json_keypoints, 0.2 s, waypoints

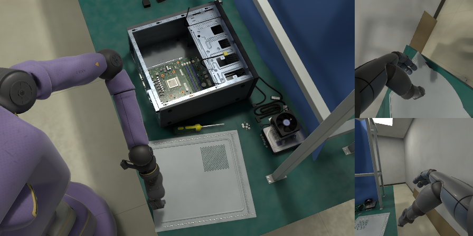R 470 -92 480, 21 76 -61, 92 6 39, 83, tips 17 -11 104, 26 92 107, 7 92 107. L 426 275 56, 24 22 -95, -56 83 5, 46, tips 17 -10 105, 26 -71 106, 7 -71 106. Camera 563 15 1400, -13 37 -92, 91 42 3
{"right": {"points": [444.9, -184.0, 553.1, 422.8, -95.4, 459.9, 517.1, -89.2, 499.8], "thumb": [16.7, -10.8, 104.2], "index": [26.3, 91.8, 106.6], "middle": [7.2, 91.8, 106.6]}, "left": {"points": [397.8, 248.6, 169.2, 408.0, 302.5, 57.5, 445.0, 248.1, 54.1], "thumb": [16.9, -9.5, 105.5], "index": [26.3, -71.0, 106.3], "middle": [7.2, -71.0, 106.3]}}

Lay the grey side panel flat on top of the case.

{"right": {"points": [445.0, -183.8, 553.2, 422.9, -95.2, 460.0, 517.2, -89.1, 499.9]}, "left": {"points": [396.0, 249.7, 158.4, 406.0, 303.8, 46.8, 443.3, 248.9, 43.3], "thumb": [17.0, -9.2, 105.5], "index": [26.3, -71.2, 106.3], "middle": [7.2, -71.2, 106.3]}}
